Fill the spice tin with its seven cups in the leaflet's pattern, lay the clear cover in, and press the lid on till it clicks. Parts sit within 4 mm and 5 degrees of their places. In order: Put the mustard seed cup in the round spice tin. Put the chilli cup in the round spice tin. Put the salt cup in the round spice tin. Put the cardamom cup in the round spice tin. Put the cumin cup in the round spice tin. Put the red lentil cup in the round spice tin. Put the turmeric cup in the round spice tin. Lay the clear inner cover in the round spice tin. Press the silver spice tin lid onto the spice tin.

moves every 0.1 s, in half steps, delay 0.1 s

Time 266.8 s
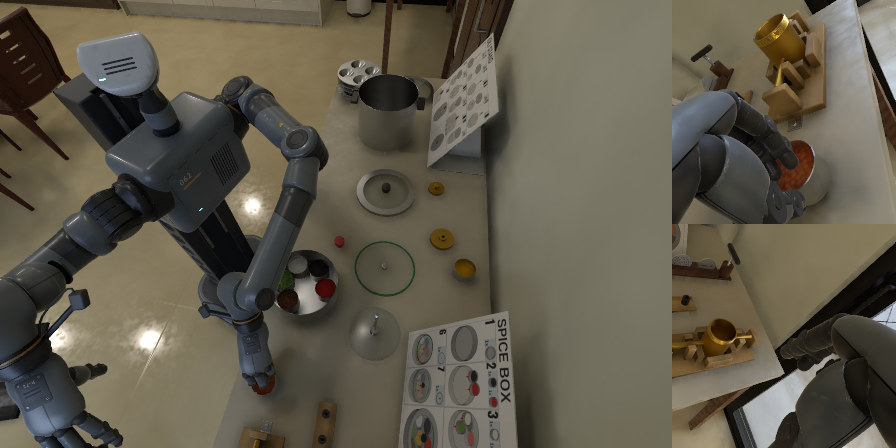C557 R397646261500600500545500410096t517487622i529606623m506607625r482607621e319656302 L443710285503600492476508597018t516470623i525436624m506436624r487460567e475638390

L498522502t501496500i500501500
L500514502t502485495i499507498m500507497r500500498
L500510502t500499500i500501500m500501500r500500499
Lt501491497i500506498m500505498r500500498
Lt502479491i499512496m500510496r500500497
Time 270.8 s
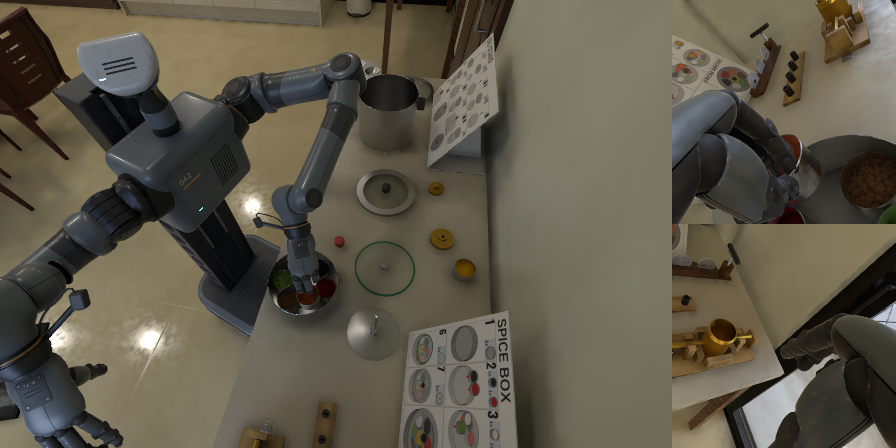C557 R397646261500600500545500410096t517487622i529606623m506607625r482607621e319656302 L469698333504599483476517596000t517458621i524442623m506444622r486457556e499625440

L500530500
L500528500
L500530500t506471484i499517493m500515492
L500536500
L500538502
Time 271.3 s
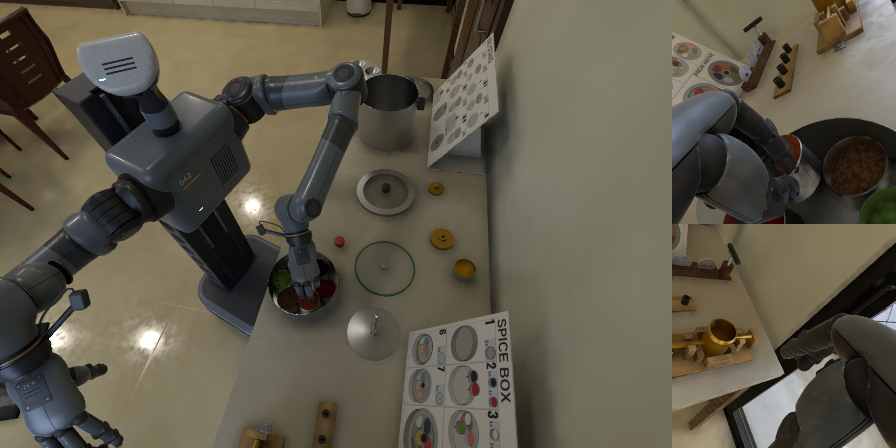C557 R397646261500600500545500410096t517487622i529606623m506607625r482607621e319656302 L469707332503598483476517596000t517458621i524442624m506445622r486457556e500630438

L502532502
L500522500t503484493i499509496m500507496
L500512500t499500500i500501500m500501500
Lt500501500i500499500m500499500
L500502502t500501500i500498500m500498500
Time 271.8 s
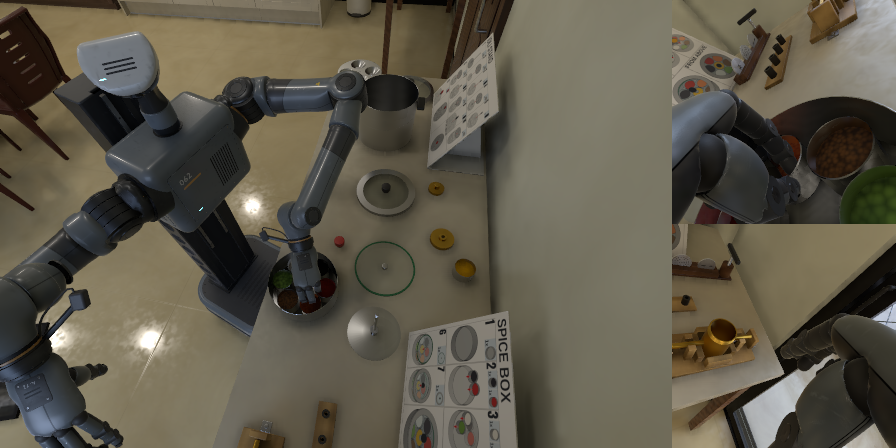C557 R397646261500600500545500410096t517487622i529606623m506607625r482607621e319656302 L469713332504598483476518596001t517460621i525441624m506444623r486457556e501634437

Lt500501500i500498500
L500502500
hold
hold
L500482500
L500460500t500502500i500497500m500497500
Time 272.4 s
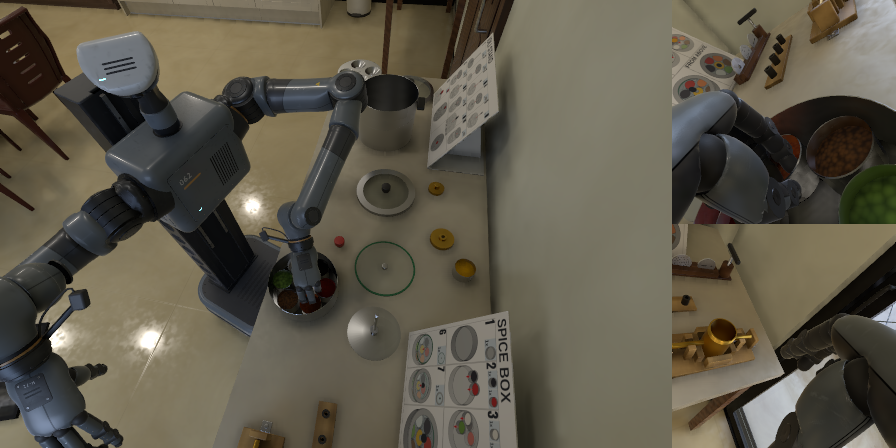C557 R397646261500600500545500410096t517487622i529606623m506607625r482607621e319656302 L469713333504598483476518596004t517461622i525439624m506442623r486457556e501635437

L506444501500498500500
L517438503500496502500t500505501i500499500m500497501r500502504
L540450508500492502500t500506501i500499500m500497501r500501505
L563470513502488502500t500506501m500497501r500501505
L581486516502484502500t500504501i500499501r500501505
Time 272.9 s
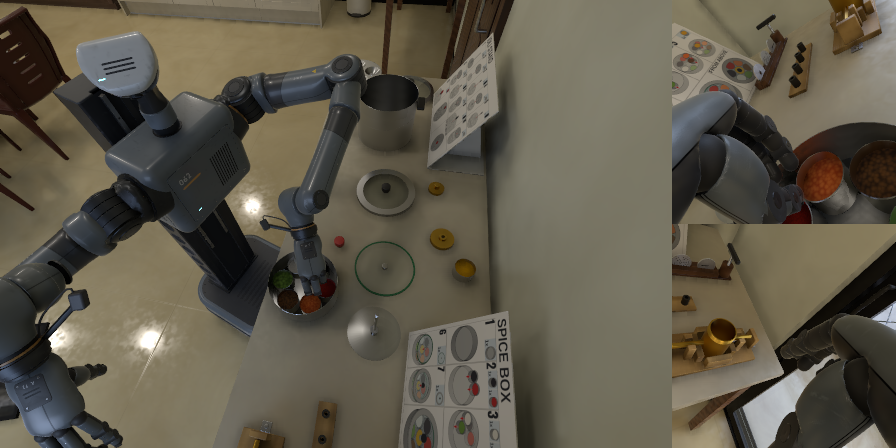C557 R397646261500600500545500410096t517487622i529606623m506607625r482607621e319656302 L475700334504599483472517594013t517467622i525437624m506438624r487458560e500627442

L594494518502480502500r500501505
L600498521502478500500m500499501r500501504
L602500521502478500500
L602500521502478502500
L602500521502478502500
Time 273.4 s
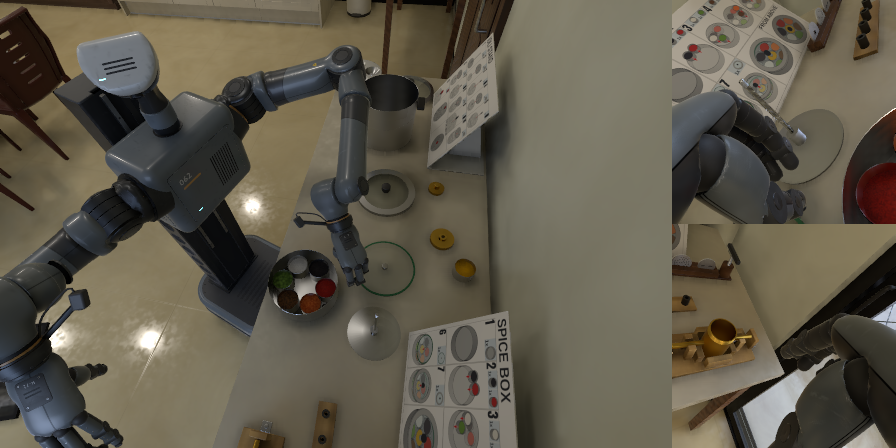C557 R397646261500600500545500410096t517487622i529606623m506607625r482607621e319656302 L501698339506599486454515588017t517470623i525436625m506436625r487460566e500626451

L600502521502478500500
L600502519502478500500
L602500519502478502500e500500502
L602500521502478502500
L602500521502478500500
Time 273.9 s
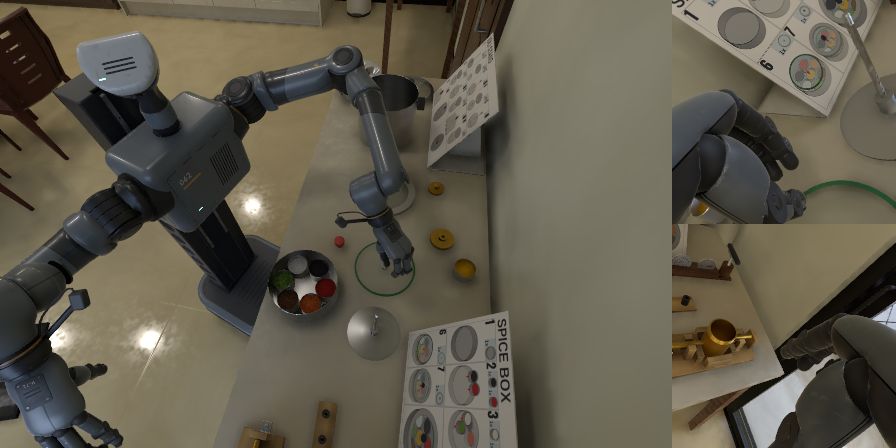C557 R397646261500600500545500410096t517487622i529606623m506607625r482607621e319656302 L529699345506599490437512577017t517470623i525436625m506436625r487460566e500628454

L600500519502478500500
L600500519502478500500
L600500519502480500500
L598500519500480500500
L592504518500480500500
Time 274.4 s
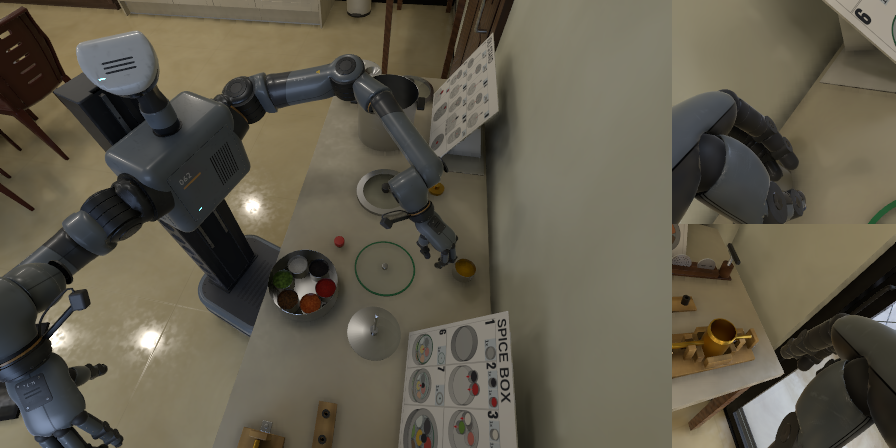C557 R397646261500600500545500410096t517487622i529606623m506607625r482607621e319655302 L556699350507600494423509563017t517470623i525436625m506436625r487460566e501631450

L577512516502482500500
L558522511502486500500
L535530507
L517534503500496498500
L506522501
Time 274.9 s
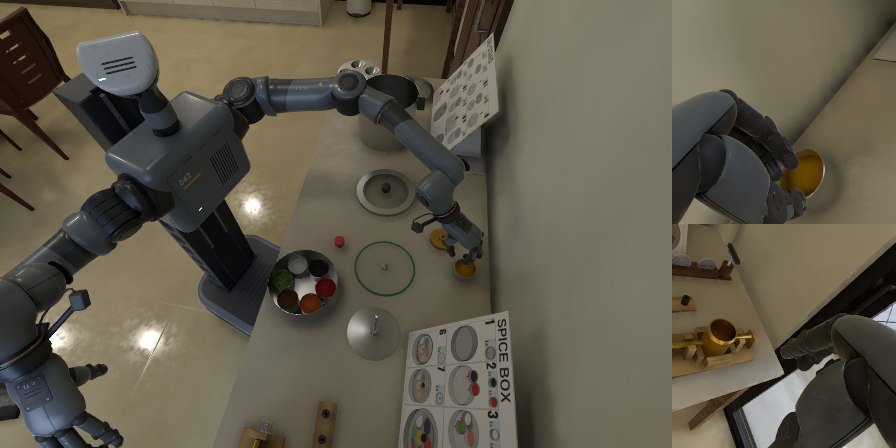C557 R398646261500600500545500410096t517487622i529606623m506607625r482607621e319655302 L572705354507600496416508553017t517470623i525436625m506436625r487460566e502638443

hold
hold
hold
L500516498
L499532496
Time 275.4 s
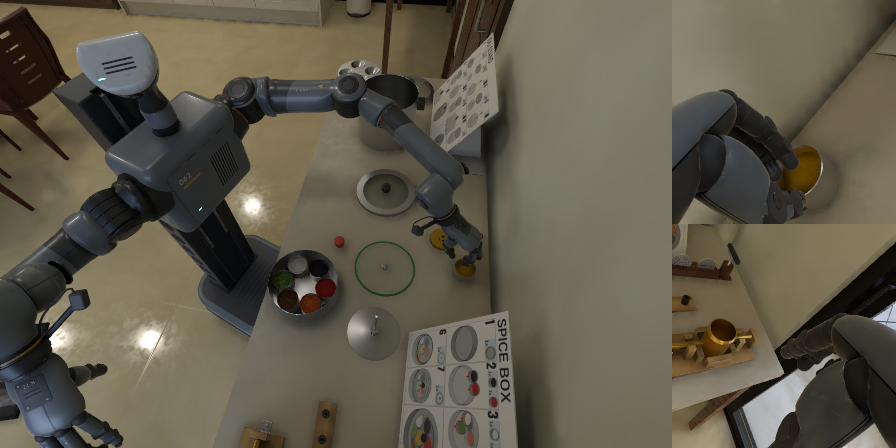C557 R397646261500600500545500410096t517487622i529606623m506607625r482607621e319655302 L573706353508600495415509553017t517470623i525436625m506436625r487460566e502639442

L497536496
L500530498t500498501i500503500m500503500
L500522500t500497499i500503499m500502499
L500516500t501487496i499508497m500507497r500500498
L500508500t500499500i500501500m500501500r500500501
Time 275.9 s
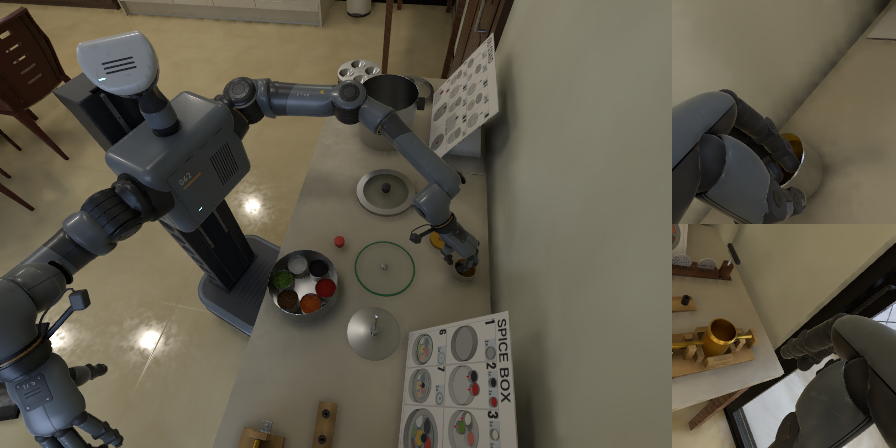C557 R397646261500600500545500410096t517487622i529606623m506607625r482607621e319655302 L572714353508600495416509553012t517467623i525439624m506438624r487460566e502643440

Li500499501r500500501
Lt500498499i500500501m500501500r500500501
Lt502480492i499508497m500509496r500500497
Lt504467484i499516493m500516492
R500500500 L500506500t505467482i499517492m500515492r500500497
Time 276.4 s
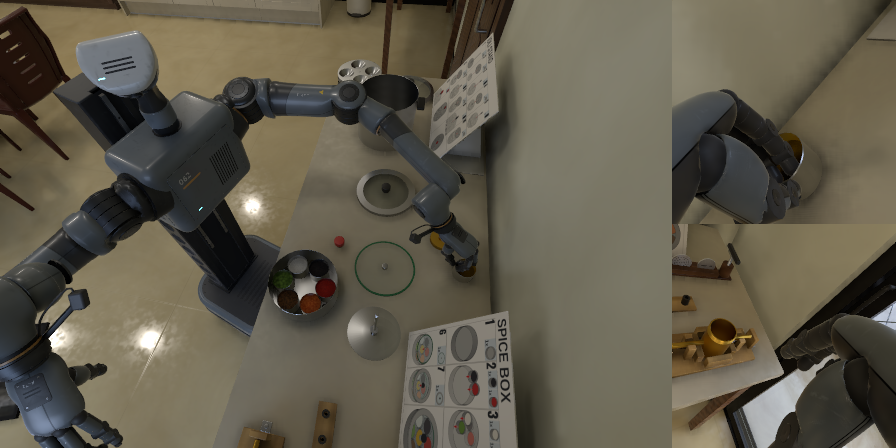C557 R397646261500600500545500410096t517487622i529606623m506607625r482607621e319655302 L572714353508600495416509553000t517460621i524443623m506444622r487460565e502643440

Lt505469483m500515492r500500497
Li499516493r500500497
L500506500r500500497
Lr500500497
hold
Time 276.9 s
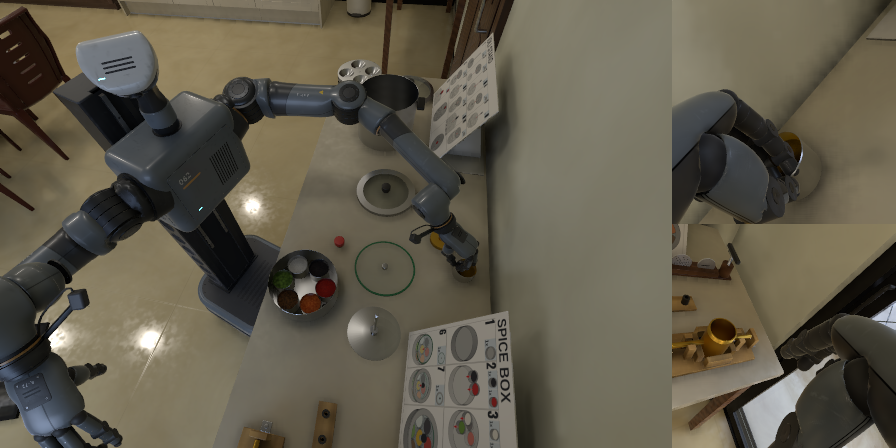C557 R397646261500600500545500410096t517487622i529606623m506607625r482607621e319656302 L572714353508600495415509553000t517459621i524444623m506444622r487460560e502643440

Lr500499498
R502500500 L500502500
L500496500
L500488500r500499499
L500474500t504476488i499513495m500513494r500499498
L498448502t503481491i499511496m500511495
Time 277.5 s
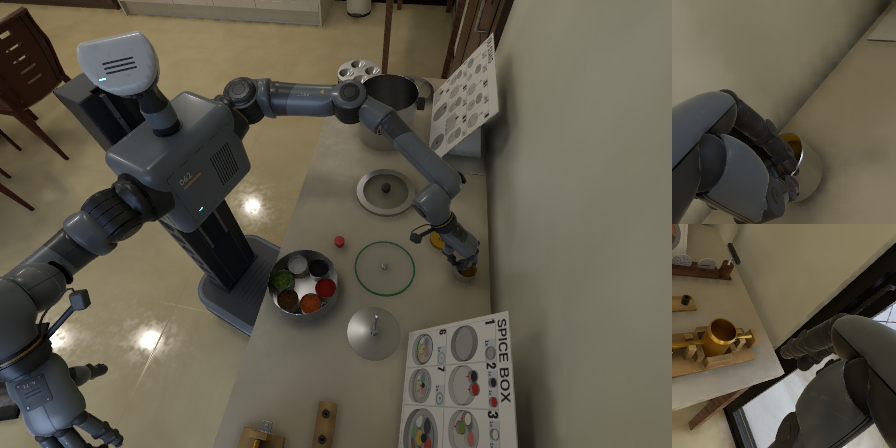C557 R397646261500600500545500410096t517487622i529606623m506607625r482607621e319656302 L572713353508600496415509553000t517458621i524444623m506444623r487458557e502643440

L496428503r500499499
L494422501t503479490i499512495m500512493
R500500500 L484432498500502500500t504475487i499514494m500514492
L465452497500504500500t505472485i499516493m500516491
L445470496500504500500t505470483i499517492
